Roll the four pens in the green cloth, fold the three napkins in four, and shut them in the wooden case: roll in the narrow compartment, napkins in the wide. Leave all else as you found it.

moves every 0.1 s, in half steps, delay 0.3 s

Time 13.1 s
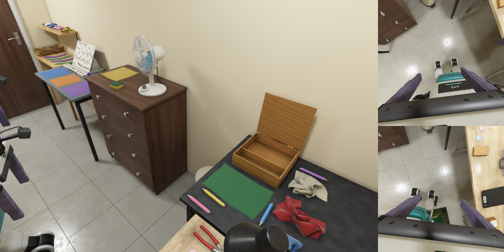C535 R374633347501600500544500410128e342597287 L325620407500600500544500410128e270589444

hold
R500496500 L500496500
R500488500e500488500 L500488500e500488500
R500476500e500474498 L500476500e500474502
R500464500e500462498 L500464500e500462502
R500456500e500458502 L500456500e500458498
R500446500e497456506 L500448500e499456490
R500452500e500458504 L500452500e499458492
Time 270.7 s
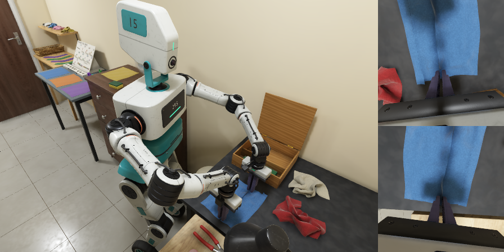C535 R535719384500600500568500427009e482617344 L575720421500600500431500573008e559636492

hold
R498506500500500502505 L500508500500500500505
R498506500500500502500
R500506500500500500495 L500508502502500500495
hold
hold
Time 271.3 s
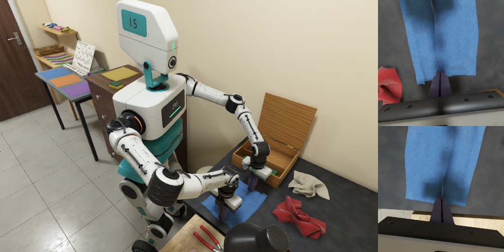C535 R535719384500600500568500427002e482617344 L575720421500600500431500573002e559636493

hold
R498504500
hold
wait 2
R500506500 L500506500
hold
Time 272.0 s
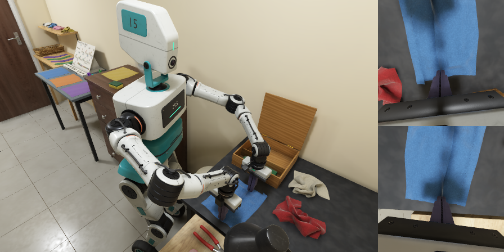C535 R535719384500600500568500427002e482617343 L575720421500600501431500573002e559636492

hold
R498500500 L500500502
R498492500 L500494502
R500484500 L500484500498500500500
R500476500 L500476500
R500470498 L500470500
R500466498502498502500 L500464500
R500460498 L500460502
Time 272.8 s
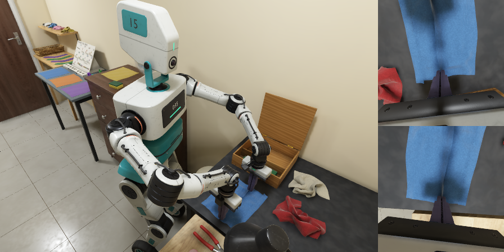C535 R535718384500600500568500427002e482616343 L575718421500600500431500573002e559635493

R502456498500498500500 L500456502
R502452498500496500500e494470499 L502450502500496500500
R506448499500494500500 L500446502
R506444497500496502500 L502444502500496502500
R506442497500496502500 L502444502502494502500e504466504
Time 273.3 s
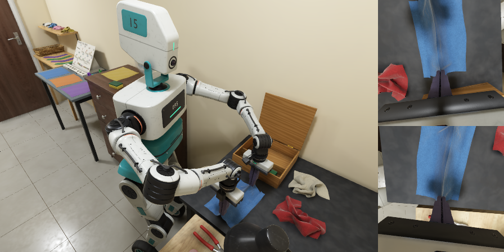C535 R535708383500600500569501428002e479611342 L575708422500600500431500573002e561631495

R509446495500496500500 L502446502
R509448495500496500500 L500450504500496500500
R506454497 L500454502500496500500
R508462499500498500500 L502462502
R504480498500498500500 L502478500
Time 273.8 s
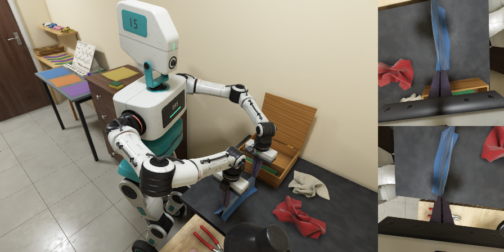C535 R537692382500600500572501431002e477604342 L576693422500600500428500570002e562623496

hold
hold
R500500500
hold
hold
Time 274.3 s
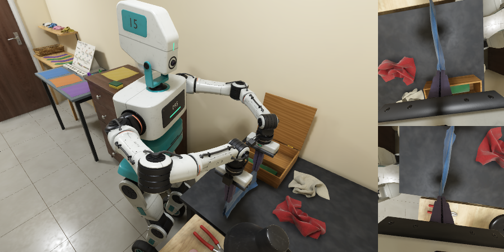C535 R538684382499600500573501432002e477601342 L576684423500600500427500568002e562619497

L500500500500498500500
R500502500 L500502500
R502512498 L500512500
R502522498e506502503 L500522498
R502528498 L502528498
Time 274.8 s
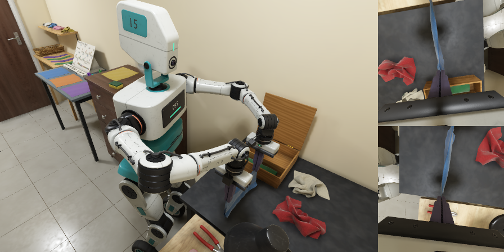C535 R538684382499600500573501432002e477601342 L576685423500600500427500568002e562619497

R502530500498500498500 L502530500500500498500
R491530507 L491530509
R480526518 L480526518
R473518525 L473518527
R468514531 L468514531
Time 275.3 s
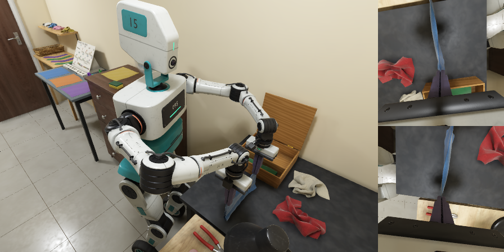C535 R538690381500600500573500432002e478602342 L576690422500600500427500568002e562622496

R466514533 L466514533
R464516532 L466516533
R464522532 L466522533e503506530
R468528531 L466528531e503504530
R471532529e510508505 L469532529e501510528
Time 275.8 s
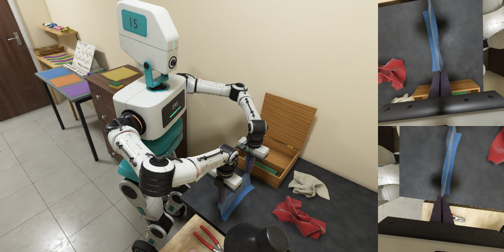C535 R531695388500600500573499432002e477604342 L569696429501600500427501568002e563625504

R471534525 L473532527e499518524
R475534523 L475534523
R478536522 L478538522
R480536518 L482536518
R482534516 L484534516
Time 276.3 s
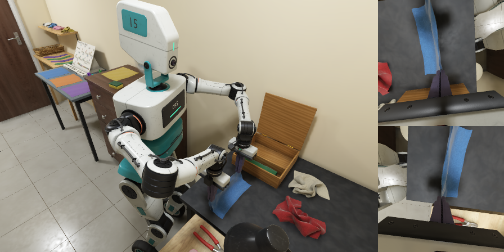C535 R522703396500600500573500432002e479606342 L560703437501600500427500568002e564628512

R484532514 L484532514
R486528515 L484530514
R487524513 L487524513
R487520511 L489518511
R493512507 L493512507
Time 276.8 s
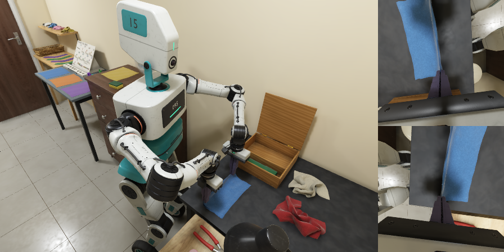C535 R517713401500600500573500432002e482612344 L555713442500600500427500568002e563633516

hold
R500500500
hold
hold
R500500500500500500510 L500500500500498500510
